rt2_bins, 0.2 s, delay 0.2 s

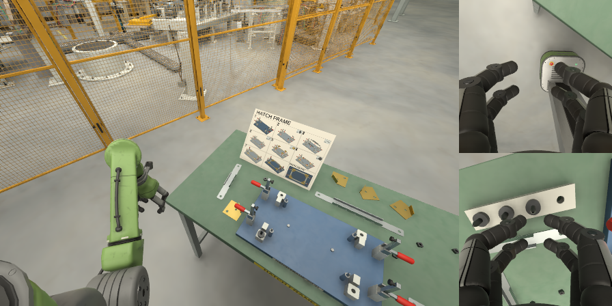R 161 -624 957, 1 1 -100, 66 75 2, 21, tips 18 -19 146, 18 19 147, -18 19 147, -18 -19 147. L 436 296 1081, 0 0 -100, 0 -100 0, 46, tips 18 31 147, 18 -31 147, -18 -31 147, -18 31 147. Base. Camera 113 3 1674, 71 5 -70, 6 -100 0

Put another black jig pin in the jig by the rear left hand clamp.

0 128 128 126 128 128 126 211 128 128 128 128 128 128 128 128 128 128 128 128 128 128 128 128 128 128 161 128 128 128 128 128 128 128 128 128 128 128 128 128 128 128
